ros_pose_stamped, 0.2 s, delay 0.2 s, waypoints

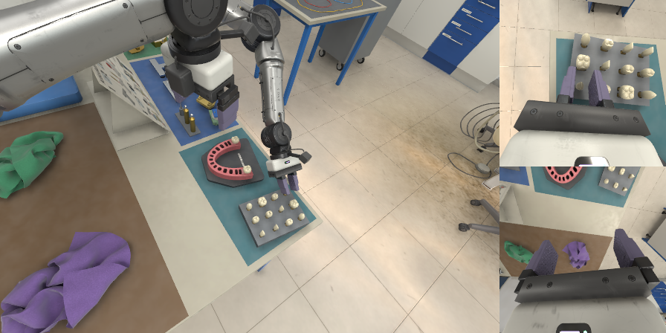R 519 39 400, 2 11 -99, 100 8 3, 94. L 687 231 67, 74 -32 -59, -40 -92 1, 25. Base. Camera 761 -172 676, -29 50 -82, 75 65 13
right_pose: {position: {x: 0.5188, y: 0.0392, z: 0.3996}, orientation: {x: -0.677, y: -0.734, z: -0.047, w: 0.028}}
right_gripper: {position: 0.0940}
left_pose: {position: {x: 0.6873, y: 0.2308, z: 0.0666}, orientation: {x: 0.874, y: -0.181, z: 0.442, w: 0.094}}
left_gripper: {position: 0.0247}
base: {forward: 0.0000, left: 0.0000, turn_left: 0.000}

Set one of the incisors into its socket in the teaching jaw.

right_pose: {position: {x: 0.5188, y: 0.0394, z: 0.3991}, orientation: {x: -0.677, y: -0.734, z: -0.047, w: 0.028}}
left_pose: {position: {x: 0.6873, y: 0.2308, z: 0.0556}, orientation: {x: 0.874, y: -0.174, z: 0.444, w: 0.094}}
left_gripper: {position: 0.0000}
base: {forward: -0.0002, left: -0.0006, turn_left: -0.001}
